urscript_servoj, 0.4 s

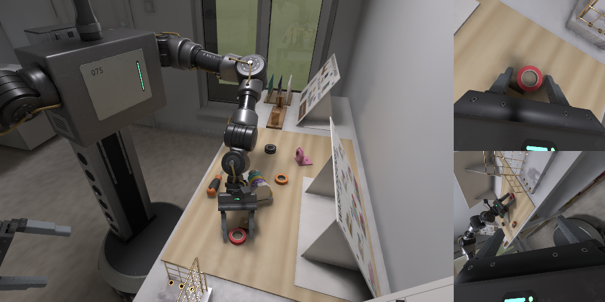R joints -34 70 48 126 -66 21 141, 378 -409 193, 42 65 -63, -17 -63 -76, 110. L joints 87 7 -119 83 -25 -13 -72, 601 -62 24, 34 -50 -80, -83 -56 0, 66. Torso joints 680. Base. Camera 825 -440 641, -45 67 -59, 84 55 -2
servoj([-0.5857, 1.2219, 0.8391, 2.1984, -1.1515, 0.3680, 2.4662]) # right
rq_move(0) # right
servoj([1.5131, 0.1134, -2.0810, 1.4541, -0.4379, -0.2250, -1.2625]) # left
rq_move(103) # left
set_torso([0.680])
set_base([0.000, 0.000, 0.0000])

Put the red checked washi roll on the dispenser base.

servoj([1.5128, 0.1127, -2.0808, 1.4569, -0.4388, -0.2283, -1.2605]) # left
rq_move(158) # left
set_base([0.000, 0.000, 0.0002])
